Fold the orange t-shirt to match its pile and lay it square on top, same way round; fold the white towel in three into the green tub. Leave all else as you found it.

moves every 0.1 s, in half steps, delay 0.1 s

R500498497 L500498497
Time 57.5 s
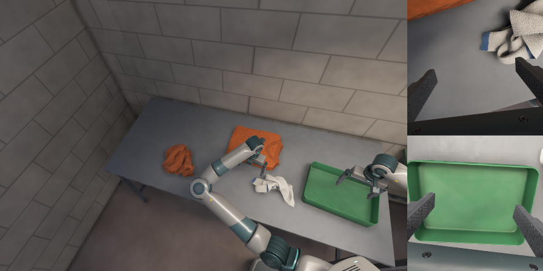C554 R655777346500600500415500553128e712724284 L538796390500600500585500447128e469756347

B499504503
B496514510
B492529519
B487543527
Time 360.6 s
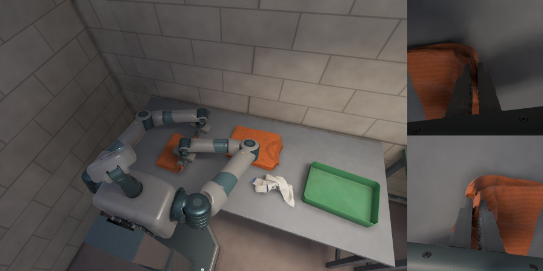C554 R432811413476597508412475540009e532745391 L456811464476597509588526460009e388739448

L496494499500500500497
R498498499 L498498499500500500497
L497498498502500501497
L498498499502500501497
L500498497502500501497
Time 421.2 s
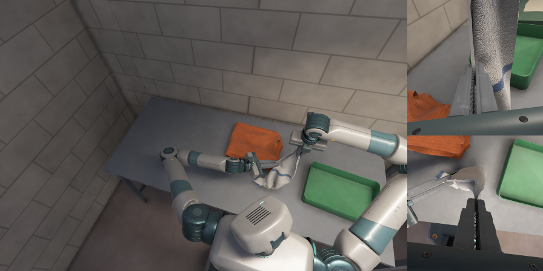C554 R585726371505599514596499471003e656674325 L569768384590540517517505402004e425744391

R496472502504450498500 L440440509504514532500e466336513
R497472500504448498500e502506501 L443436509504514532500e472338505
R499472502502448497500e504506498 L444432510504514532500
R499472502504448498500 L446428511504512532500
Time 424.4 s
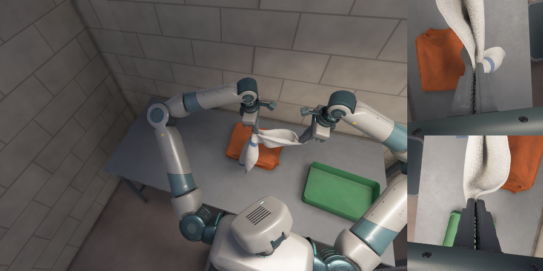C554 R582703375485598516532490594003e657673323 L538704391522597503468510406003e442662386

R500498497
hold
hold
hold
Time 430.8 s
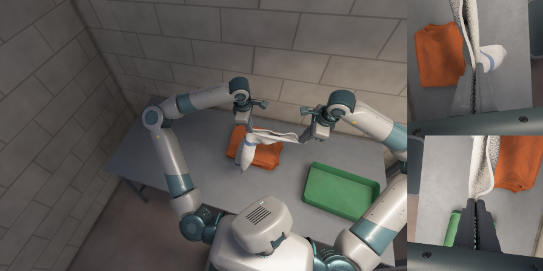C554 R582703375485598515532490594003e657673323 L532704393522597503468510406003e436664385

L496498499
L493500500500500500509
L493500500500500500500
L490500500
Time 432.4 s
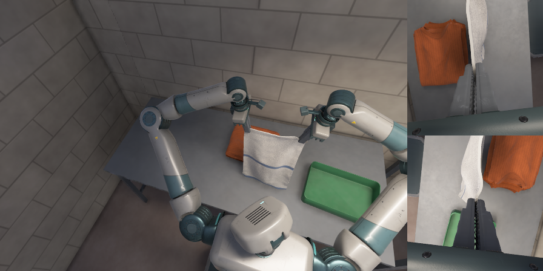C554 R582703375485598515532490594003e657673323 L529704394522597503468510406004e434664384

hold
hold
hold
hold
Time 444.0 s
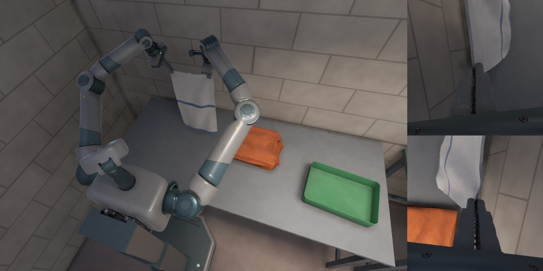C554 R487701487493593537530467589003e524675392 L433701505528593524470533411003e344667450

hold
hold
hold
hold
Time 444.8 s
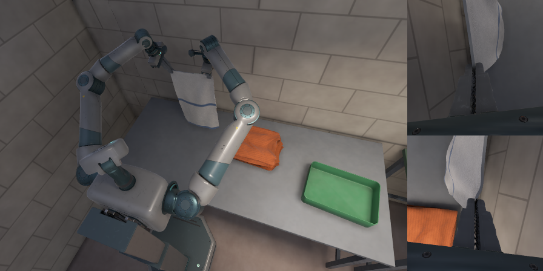C554 R487701487493593537530467589003e524675392 L433701506528593524470533411003e343667450

hold
hold
hold
hold
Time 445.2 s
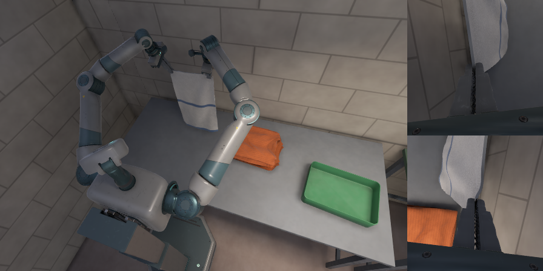C554 R487701487493593537530467589003e524675392 L433701506528593524470533411003e343667450

hold
hold
hold
hold
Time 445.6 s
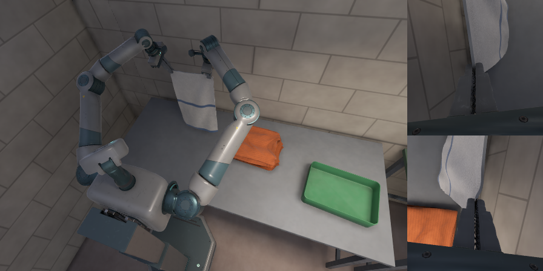C554 R487701487493593537530467589003e524675392 L433701506528593524470533411003e343667450

hold
hold
hold
hold
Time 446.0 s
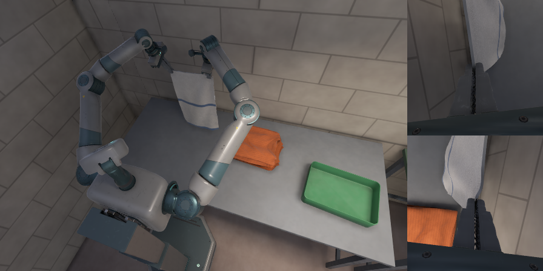C554 R487701487493593537530467589003e524675392 L433701506528593524470533411003e343667450

hold
hold
R500506497 L499504494
R498518496 L497514493
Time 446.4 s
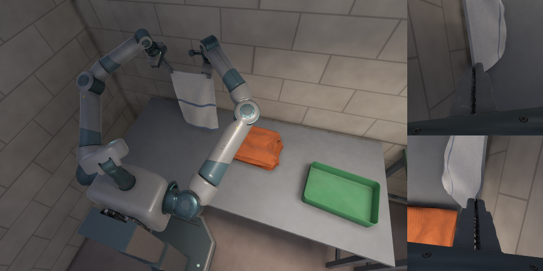C554 R487701487493593537530467589003e524675392 L433701505528593524470533411003e343667450

R496532492 L495526489
R493544483500500500500 L492536484500498500500
R487548469497500500500 L489542470
R482550453496500502500 L483546454497498500500
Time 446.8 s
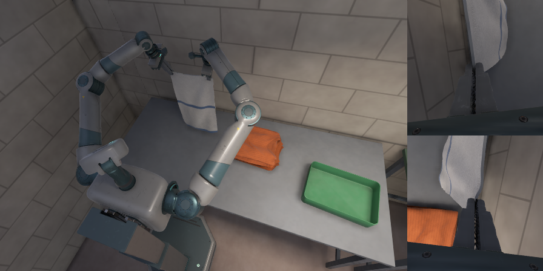C554 R486707486493593537530467589003e527678391 L432706504528593525470533410003e340670451

R477546435493500503500 L479544436494500501500e457516502
R474542423493500503500e538520473 L474544423e454512499
R474544418493500503500e537516472 L471544419493500503500
R474546418493500503500 L473546420493500503500
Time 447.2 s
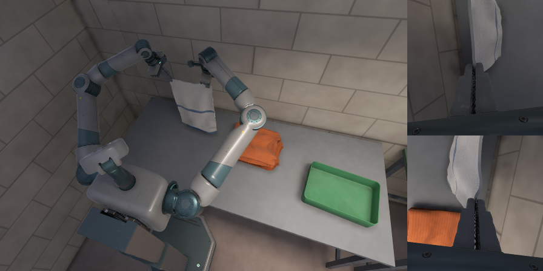C554 R483713478492594535531469590003e533681387 L429712496527593523470531410003e332671451

R475550424490500503500 L475548424492500504500
R476552427490500503500 L477552428490500503500
R478556431489500502500 L478556431491500506500
R478556431 L478558431492500504500
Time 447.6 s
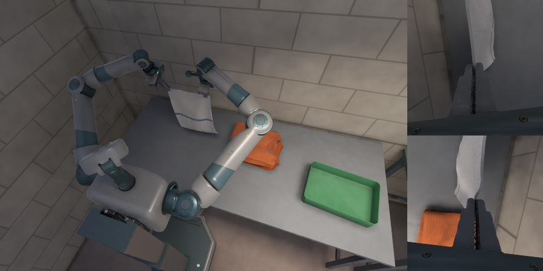C554 R479721466491595531531473591003e538684384 L426720484526595520470527409003e327674451

R478556431490500500500 L475558431492500504500e476518503
R478558431492500501500 L476556430492500504500e477516501
R477560432490500500500 L477558432492500504500
R477560432492500501500 L478560433492500504500
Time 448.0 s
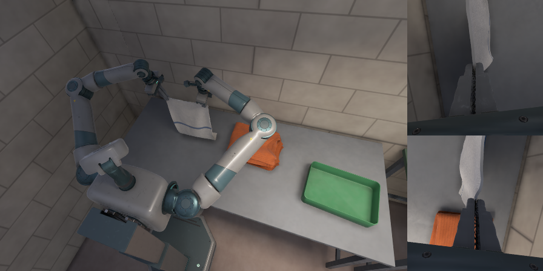C554 R476731455491596526531478592003e542687381 L422730473523596516470523407003e322676451

R477560435490500500500 L480562435491500506500
R477560435490500503500 L480562435491500506500
R478562433489500502500 L478560433492500504500
R478560433490500503500 L478560433492500504500
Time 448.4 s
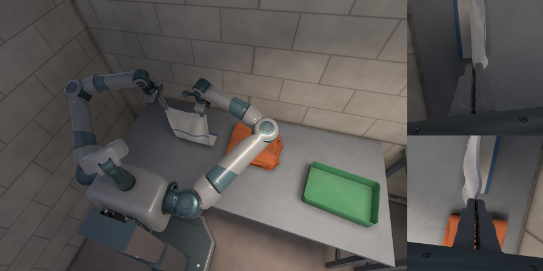C554 R473739447490597522532482593003e544692379 L419738465521597512469518407003e320680451

R478560433489500502500 L478560433489500505500e489522505
R477560435489500502500 L478562433488500506500
R478560433487500501500 L477562435488500506500
R478562433487500501500e504524501 L477560435488500506500
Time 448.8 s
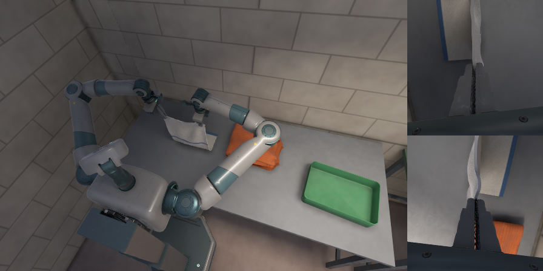C554 R469749437490598518532487594003e546696379 L416748455518598508469513406003e319683452

R478562433487500501500 L477560435488500506500
R477562435487500501500 L477562435488500506500
R477562435486500502500 L478562433490500508500
R477562435484500501500 L480562435490500508500
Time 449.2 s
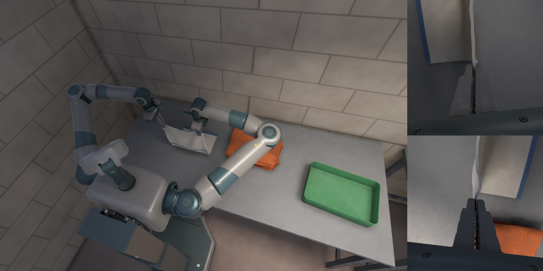C554 R466758428489599511532493594003e547700379 L413757446515599502469507405003e318687453

R479562436486500502500 L480562435488500506500
R479562436487500501500 L479564436488500506500e510528510
R479564436487500501500 L479564436488500506500
R479562436486500502500 L478562438488500506500
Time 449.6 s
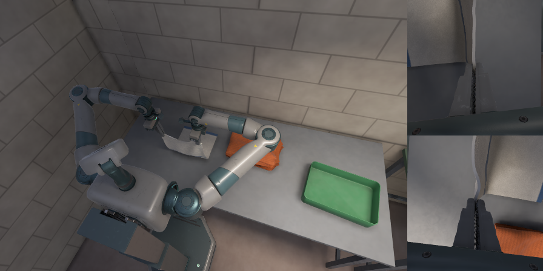C554 R463769417489599504532500595003e547705379 L409769435511599496469500405003e319691455

R480558442486500502500 L480558442490500508500
R482552449487500501500 L482552449491500506500
R485540458490500500500 L487542459492500504500
R489530468e495518507 L491530467493500503500
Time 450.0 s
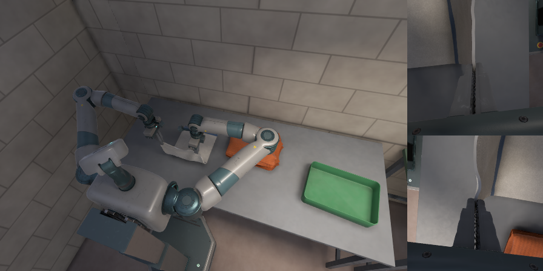C554 R460777410488599498532506595003e547711381 L407776428508599492469495405003e321695456

Re499508502 L493518478
R496508488
hold
hold
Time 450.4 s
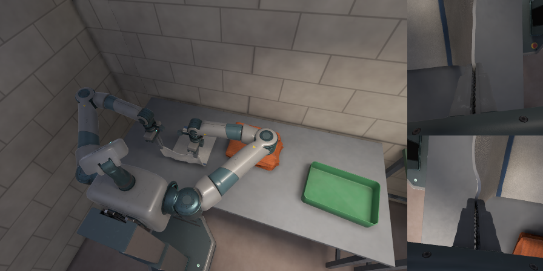C554 R459780407488599496532508594003e547712381 L406780425508599490469492405003e321697457

hold
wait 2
R500498500 L500498500
hold
hold
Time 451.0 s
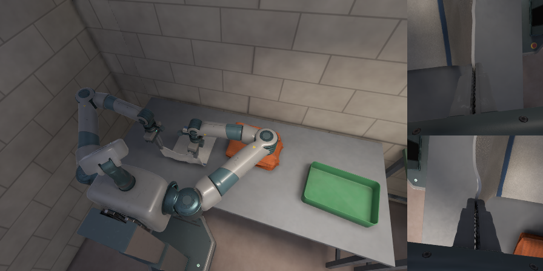C554 R459780407488599496532508594003e547711381 L406779425507599489469492405003e321697457

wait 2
R498506496 L498508496499500502500
R497516490497500500500 L495518494
R496532485 L492532490498500503500
R495544482494500501500 L489544488495502504500
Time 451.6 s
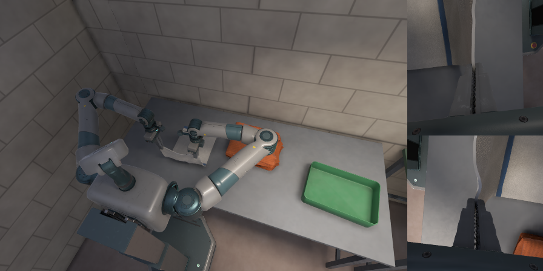C554 R459782407488599495532508594003e547713381 L406781425507599489469492405003e322699457

R495556482493498500500 L486554488494502505500
R497562483490498500500 L488562489494502505500
R499562487490498500500 L489562492494500505500e510540507
R500558493490500500500 L492560494492500504500e511538505
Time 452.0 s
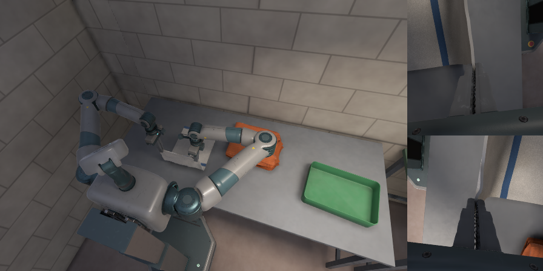C554 R458790404488599491531512594003e546719382 L404789424504599486468488406003e322705458

R503550502487500501500 L497552505488500506500
R505544513483500503500 L503546517486502510500
R513538531479498502500 L509538533482502512500
R517534546476498503500 L514534549481502513500
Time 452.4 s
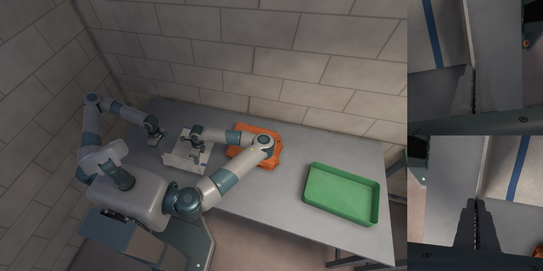C554 R459798405487598484531519593003e545725383 L404797425501598480468481407003e325710459

R519532553476498503500e477516526 L516532553479500512500
R519530553477498501500 L517532556480500511500
R518530551479498502500 L516532553480500511500
R518530551479498502500 L518532551481502509500
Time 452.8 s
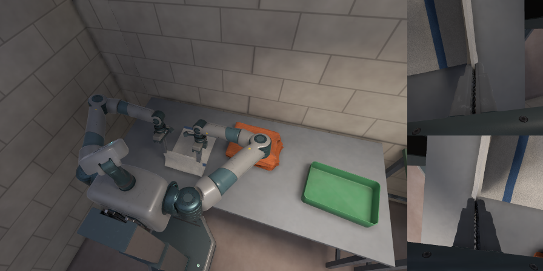C554 R462803413486595472530531590003e541727387 L406803433495595469470469410003e330715460

R519530550480500503500 L516532550483502510500
R519532550480500503500 L516534550483502510500
R518534547480500503500 L516536550483502510500
R517534546480498503500 L515538548480500511500
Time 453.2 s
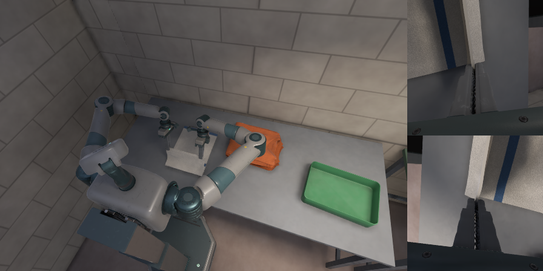C554 R465809422484591461529542586003e536732391 L409809442489591459471458414003e336720461

R515538542480498503500 L515540545481500509500e562540502
R515542542482498502500 L515544542484500508500
R514546539483498503500 L511546540485502507500
R514550536483498503500 L512550538487502508500
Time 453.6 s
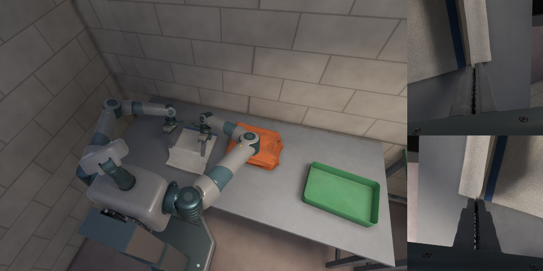C554 R466814428482586452527551582003e529736396 L412814448485586451473449418003e345727461

R513552534485498504500 L511552537487502508500
R511554532486498502500 L510554534487502508500
R512556528486500502500 L509556529487502505500
R510556524487500501500 L507556525487500505500
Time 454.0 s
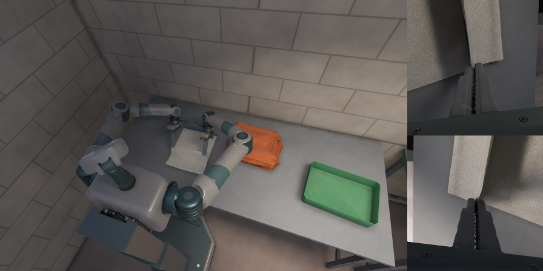C554 R469823434481581444525559577003e521743400 L414824454481581444474441423003e354735460

R506554519489500502500 L505554521489500505500
R504548515492498501500 L504550515492500504500
R503540510493498503500 L502540511495500504500
R504530505494500501500 L501530506496500502500
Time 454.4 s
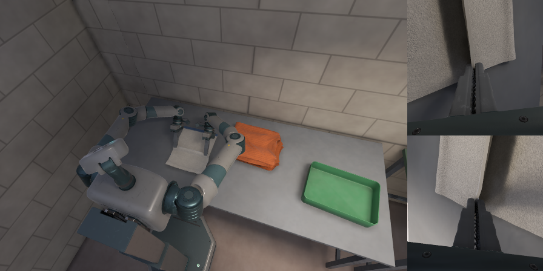C554 R469831437480577440524564573003e513748404 L415832457480577440476436427003e362743458

R503518502497500500500 L500518503
hold
hold
hold
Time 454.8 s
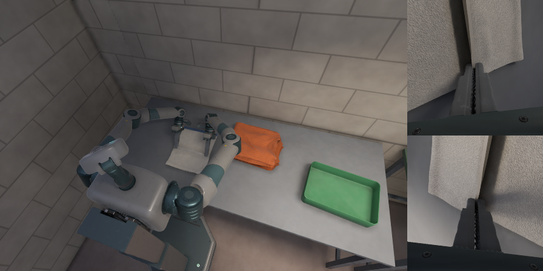C554 R470834438479576439524564573003e511750404 L415834458480577439476436427003e364745457

hold
R500496497500500500511 L497496498500502500511
R500494497 L497494498
L498492499
hold
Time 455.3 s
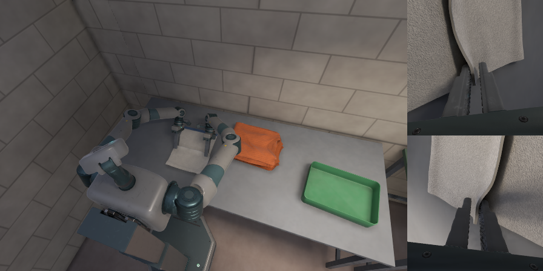C554 R470834438479576439524564573014e511750404 L415834458479577439475436428014e364745457

hold
hold
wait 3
R503496507 L501496506
R506494516 L506494516500498500500
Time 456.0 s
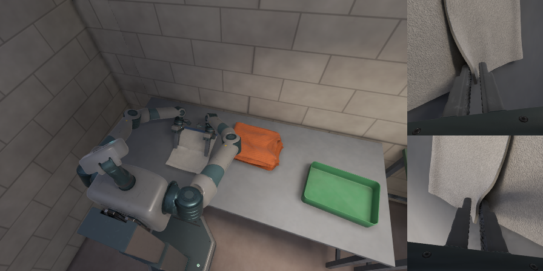C554 R470833438479576439524564573014e511750404 L415834458479577439475436428014e364745457

R511490532501500498500 L513492531502498501500e543500491
R515486545504500498507 L516488543506498499507e551496494
R517478556513500495500 L519482553512498496500e538482498
R520472558522500493505 L520474558522500493511
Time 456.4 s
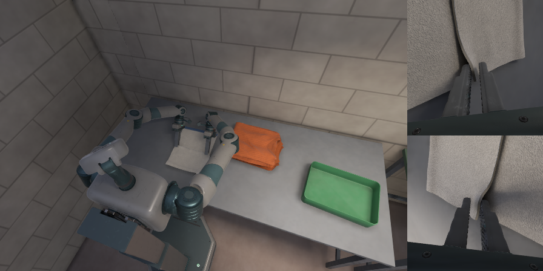C554 R472832443479577440524564573021e506749407 L417833463480577440476436427021e369744456

R520466558529500491500 L519468560529500491500
R519466557532500489505 L519464557531500490505
R520472558532500489500 L519472560532500489500
R521480564532500489504 L521480564532500489504
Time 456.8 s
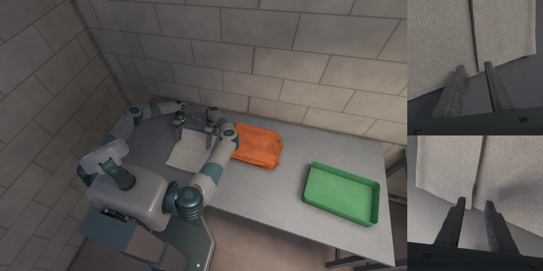C554 R475827453484587453528550582031e510742407 L420828473484586452473450418031e367737458

R525490572532500489500 L524490570532500489500
R528496578532500489503 L528496578532500489503
R533500585532500489500 L529500584532500489500e521484498
R536502589532500489504 L531500588534500490504
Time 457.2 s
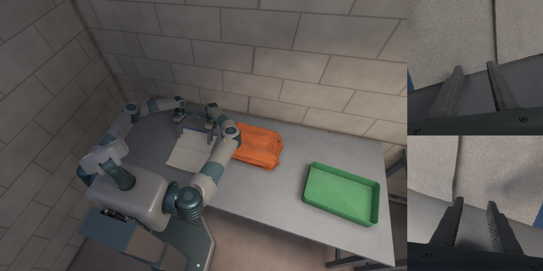C554 R478827463489593466530536588038e510739408 L424827483489593466471464411038e367733459

R536502589534500490500 L532500591534500490500
R535502586534500490500 L532500586534500490500
R530504575531500490500 L526504574531502490500
R524508560527500490500 L521508561526500491500
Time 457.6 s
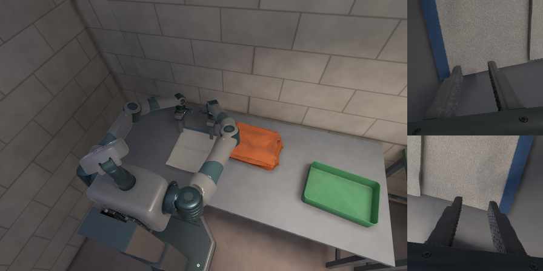C554 R484827479494599484531517593042e509737409 L429828499494599484469483406042e370731459

R516516543520500492500 L513514544520500492500
R509522529513500495503 L509520529513500495500
R504518515 L504518515
hold
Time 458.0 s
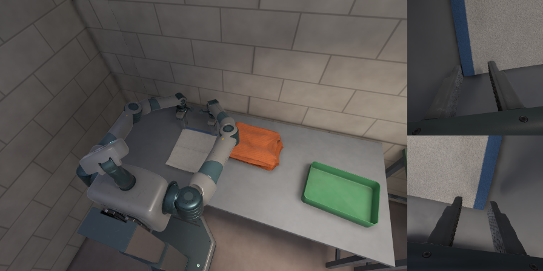C554 R487830484498600492532508594045e508738410 L431830504497600492469491405042e371733458

R500502500 L500504500503500500500
hold
hold
L500496497
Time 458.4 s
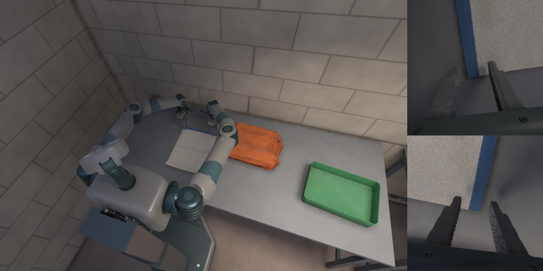C554 R487831485498600493532507595045e507739410 L431831505497600493469493405042e371733458

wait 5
R498496496
hold
hold
hold
R501506498503500500500 L500506497
R503516500 L498516499
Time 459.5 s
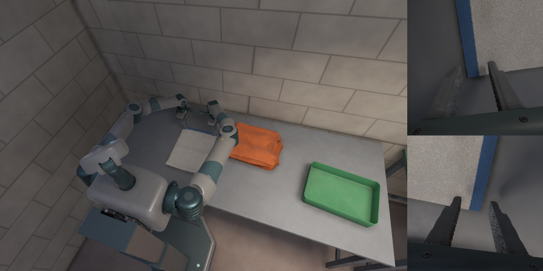C554 R487831485498600493532507595045e508739410 L431831505497600493469493405042e371733458

R506526499 L498524499501500498500
R506528502503500500500 L500528500
R504522501 L498520499
hold
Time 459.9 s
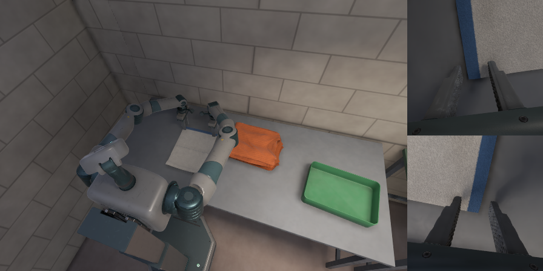C554 R487835485498600494532506595045e507741410 L431835505498600494469493405042e372736458

L500502497
hold
hold
hold
R500498497
